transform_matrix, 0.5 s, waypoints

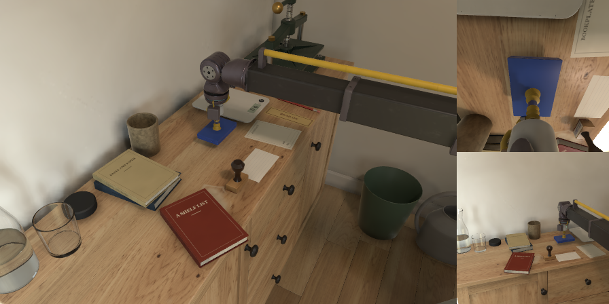R 695 -641 840, 0 0 -100, -87 49 0, 0. Camera 917 245 1465, -22 -76 -61, -96 27 0
matrix: -0.491 -0.871 0.002 0.695 -0.871 0.491 -0.001 -0.641 0.000 -0.002 -1.000 0.840; gripper: 0.000

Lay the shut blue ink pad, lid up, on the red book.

matrix: -0.251 -0.968 0.002 0.725 -0.968 0.251 -0.001 -0.559 0.000 -0.002 -1.000 0.935
